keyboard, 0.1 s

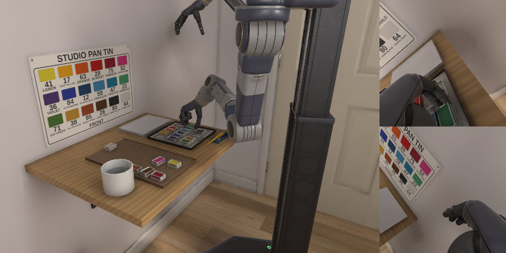R 1 85 1369, 0 100 0, -98 0 18, 96, tips 15 -12 123, 21 106 124, 4 106 125, -13 107 122, -28 104 102. L 7 472 1189, -2 100 2, 86 2 -52, 34, tips 15 -22 124, 24 -71 125, 6 -71 124, -10 -42 56, -22 -42 51. Base. Camera 495, 0 37 93, 100 0 0

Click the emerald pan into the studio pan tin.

L> x15
